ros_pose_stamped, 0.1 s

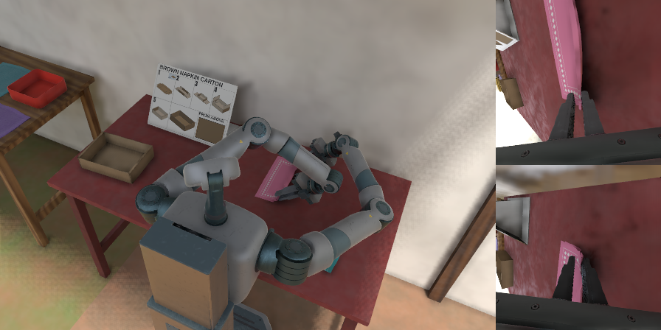R 720 -35 827, -3 74 -67, 2 -67 -74, 14. L 499 -42 827, -3 74 -67, 3 -67 -74, 14. Base. Camera -619 -412 2158, 64 30 -70, 44 -90 2
right_pose: {position: {x: 0.7203, y: -0.0347, z: 0.8267}, orientation: {x: -0.913, y: -0.014, z: 0.008, w: 0.408}}
right_gripper: {position: 0.0139}
left_pose: {position: {x: 0.4994, y: -0.0424, z: 0.8267}, orientation: {x: -0.913, y: -0.018, z: 0.006, w: 0.408}}
left_gripper: {position: 0.0139}
base: {forward: 0.0000, left: 0.0000, turn_left: 0.000}

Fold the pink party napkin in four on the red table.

right_pose: {position: {x: 0.7211, y: -0.0524, z: 0.8341}, orientation: {x: -0.918, y: -0.013, z: 0.009, w: 0.397}}
right_gripper: {position: 0.0169}
left_pose: {position: {x: 0.5001, y: -0.0603, z: 0.8334}, orientation: {x: -0.918, y: -0.014, z: 0.005, w: 0.397}}
left_gripper: {position: 0.0169}
base: {forward: -0.0002, left: 0.0000, turn_left: 0.000}
